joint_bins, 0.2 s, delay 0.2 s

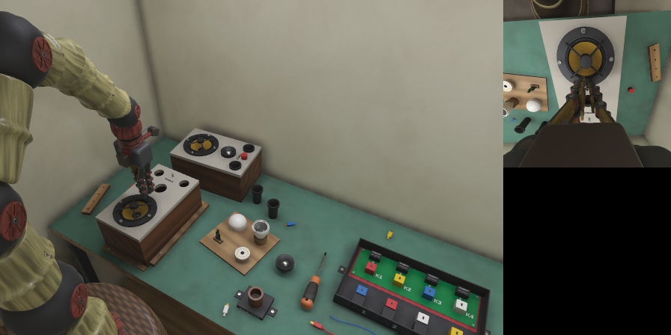R joints -33 -6 48 96 0 39 -152, 433 262 176, 3 2 -100, -9 100 2, 8. Torso joints 267. Base. Camera -30 -477 954, 61 45 -65, 59 -81 0

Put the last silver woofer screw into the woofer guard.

128 124 135 123 128 130 127 1 128 128 128 128
